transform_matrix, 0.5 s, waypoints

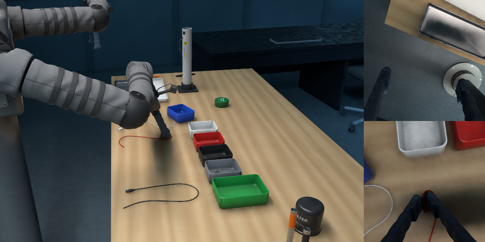R 564 -3 16, 33 -7 -94, -22 -98 0, 10. L 441 615 226, 0 0 -100, 0 -100 0, 124. Camera 139 -1207 656, 34 84 -42, 92 -38 -1
right matrix: 0.918 -0.219 0.331 0.564 -0.207 -0.976 -0.071 -0.003 0.338 -0.003 -0.941 0.016; gripper: 0.010
left matrix: 1.000 0.000 0.000 0.441 0.000 -1.000 0.000 0.615 0.000 0.000 -1.000 0.226; gripper: 0.124

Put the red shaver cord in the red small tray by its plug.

right matrix: 0.942 -0.225 0.250 0.535 -0.217 -0.974 -0.057 0.000 0.256 -0.001 -0.967 0.192; gripper: 0.009
